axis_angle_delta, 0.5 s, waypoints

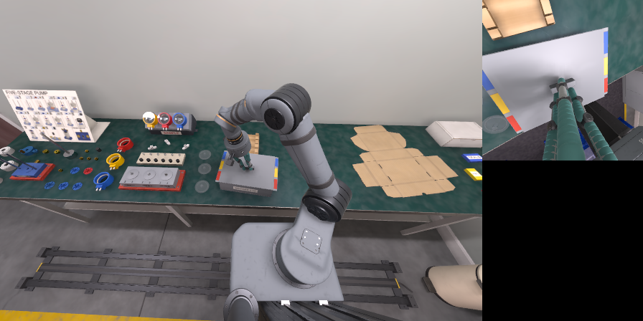R 445 138 114, -1 -26 -97, 35 -91 24, 23. Base. Head 0 54. Camera 13 167 765, 58 0 -81, 0 -100 0

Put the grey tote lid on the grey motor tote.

position: 0.0 0.0 -0.2; rotation: 0.46 0.65 -0.61 0.1; gripper: 0.0
base: 0.0 0.0 0.0
head: -0.1 0.0
